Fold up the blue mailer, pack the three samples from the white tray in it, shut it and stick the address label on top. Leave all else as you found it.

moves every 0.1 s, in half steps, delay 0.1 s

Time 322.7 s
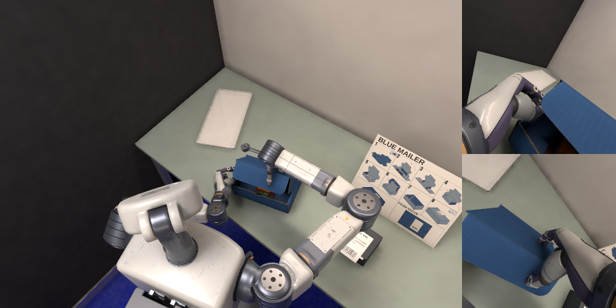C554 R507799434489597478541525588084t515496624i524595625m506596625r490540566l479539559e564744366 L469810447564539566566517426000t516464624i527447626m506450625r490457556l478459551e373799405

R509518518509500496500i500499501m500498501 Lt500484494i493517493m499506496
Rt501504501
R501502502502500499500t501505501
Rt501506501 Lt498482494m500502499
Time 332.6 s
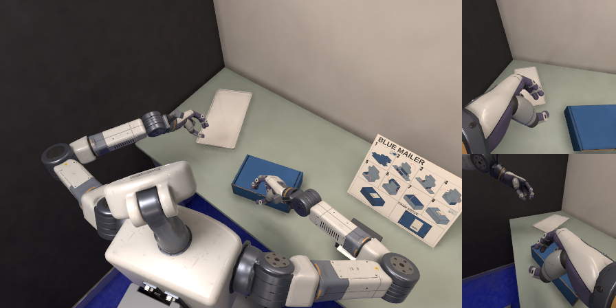C554 R489790408429570510486473595040t515519624i523574625m506575625r490540566l478539560e577752315 L441771472557582490482500402035t516478625i524429625m506428626r490460566l479461560e335728414

R520502482542530520500e486528430
R535504480540538514500e483524430
R552510478538546507500e483518430
R564514473533550500500
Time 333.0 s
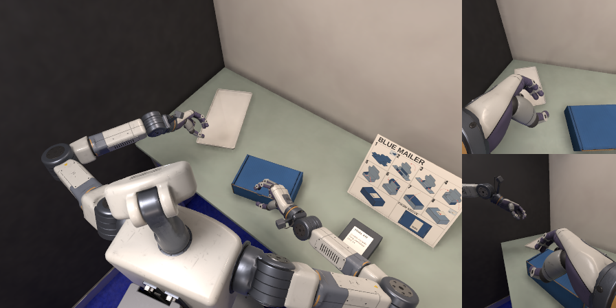C554 R493790407426555539507449586040t515519624i523574625m506575625r490540566l478539560e575756304 L441771472557582490482500402035t516478625i524429625m506428626r490460566l479461560e335728414

R575520465527556494500
R582524457521558489500
R587530446512560482500
R590530437507560478500
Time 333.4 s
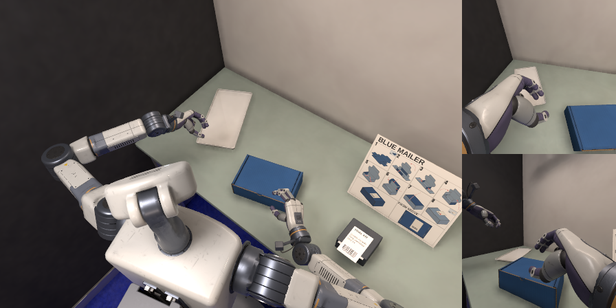C554 R508793401449546572533433566040t515519624i523574625m506575625r490540566l478539560e571757291 L441771472557582490482500402035t516478625i524429625m506428626r490460566l479461560e335728414

R592532428503558475500
R589530423497556473500e486486449
R585528418493554471500e487486454
R578526414489552472500e490484459
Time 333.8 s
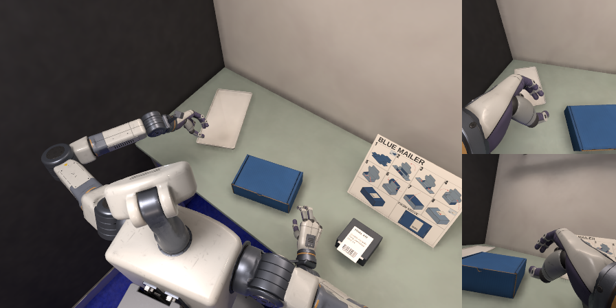C554 R528799388489550586544425549040t515519624i523574625m506575625r490540566l478539560e569754281 L441771472557582490482500402035t516478625i524429625m506428626r490460566l479461560e335728414

R570522414486546471500e492484469
R563516416485542474500e492484469
R554512422484538475500
R546510427485534477500
